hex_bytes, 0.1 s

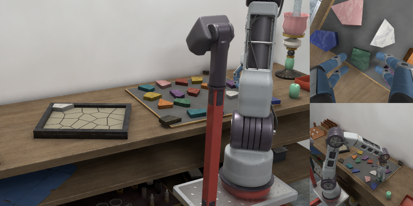R 391 575 1593, 0 100 -1, -92 0 40, 67, tips 18 -42 143, 18 42 144, -18 41 143, -18 -42 144. Camera 620, 0 38 93, 100 -1 0

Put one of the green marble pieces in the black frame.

7FF7FE800800800801778800800800800800800800800800800800800
